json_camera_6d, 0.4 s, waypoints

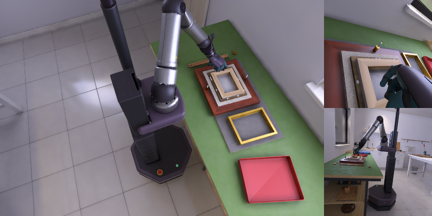R 352 -257 1298, 5 44 90, 89 38 -24, 30, tips 16 16 108, 15 79 112, 6 43 74, -10 40 66, -22 39 59. Base. Camera 1989, -4 -44 -90
{"arm": {"position": [0.352, -0.257, 1.298], "rotation": [0.447, -0.812, 0.375, 0.893, 0.383, -0.237], "gripper": 0.030, "thumb": [0.016, 0.016, 0.108], "index": [0.015, 0.079, 0.112], "middle": [0.006, 0.043, 0.074], "ring": [-0.010, 0.040, 0.066], "little": [-0.022, 0.039, 0.059]}, "base": [0.000, 0.000, 0.000]}

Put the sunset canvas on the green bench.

{"arm": {"position": [0.357, -0.181, 1.260], "rotation": [-0.131, -0.886, 0.445, 0.991, -0.135, 0.022], "gripper": 0.023, "thumb": [0.016, 0.020, 0.107], "index": [0.016, 0.073, 0.108], "middle": [0.006, 0.043, 0.074], "ring": [-0.010, 0.040, 0.066], "little": [-0.022, 0.039, 0.059]}, "base": [0.000, 0.000, 0.001]}
